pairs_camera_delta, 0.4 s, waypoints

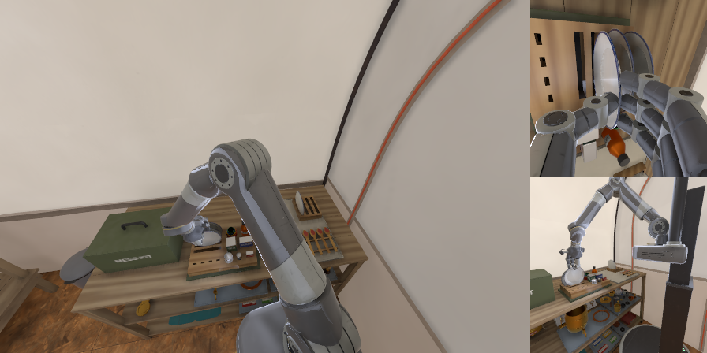R -311 269 858, -3 41 91, -17 -90 40, 0, tips 0 -12 175, 30 8 177, 0 11 178, -30 8 177. Base. Camera 959, 0 -77 -64

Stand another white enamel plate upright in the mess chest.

position x=-1 y=+18 z=+19 rotation rx=-0.6 ry=-0.1 rz=+0.6 grip=+1 thumb thumb_x=+0 thumb_y=+17 thumb_z=-9 index index_x=+0 index_y=-7 index_z=-3 middle middle_x=+0 middle_y=-13 middle_z=-5 ring ring_x=+0 ring_y=-7 ring_z=-3 | base forward=+0 left=+0 turn_left=+0.1
